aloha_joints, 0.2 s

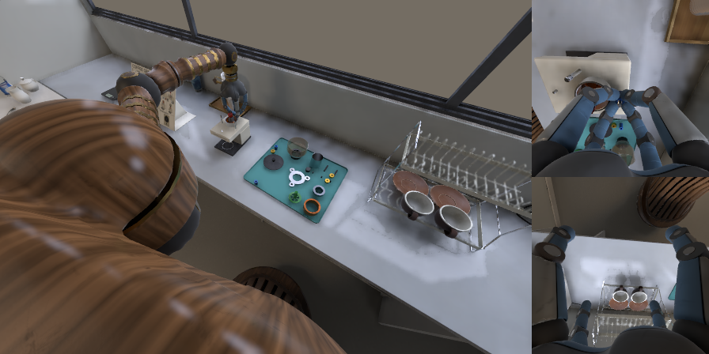R joints 102 97 -63 135 115 -104 -15, 365 -469 1303, 0 0 -100, 61 79 0, 195, tips 0 -110 179, 109 0 179, 0 109 179, -109 0 179. L joints 68 86 -93 69 87 -86 -128, 704 670 1053, 0 0 -100, 64 77 0, 11, tips 0 14 178, 15 0 179, 0 -17 178, -16 0 178. Torso joints 421. Base. Camera 94 42 1655, 47 33 -82, 57 -82 0
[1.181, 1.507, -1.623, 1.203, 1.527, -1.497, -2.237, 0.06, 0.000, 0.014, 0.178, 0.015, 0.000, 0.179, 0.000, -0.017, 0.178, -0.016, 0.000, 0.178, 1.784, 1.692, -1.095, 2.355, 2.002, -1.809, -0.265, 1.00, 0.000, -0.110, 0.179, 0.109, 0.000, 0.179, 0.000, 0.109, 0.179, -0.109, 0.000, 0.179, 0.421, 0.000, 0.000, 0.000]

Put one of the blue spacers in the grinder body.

[1.181, 1.508, -1.623, 1.203, 1.527, -1.497, -2.237, 0.00, 0.000, 0.013, 0.178, 0.014, 0.000, 0.179, 0.000, -0.016, 0.178, -0.015, 0.000, 0.178, 1.784, 1.692, -1.095, 2.355, 2.002, -1.809, -0.265, 1.00, 0.000, -0.110, 0.179, 0.109, 0.000, 0.179, 0.000, 0.109, 0.179, -0.109, 0.000, 0.179, 0.421, 0.000, 0.000, 0.000]
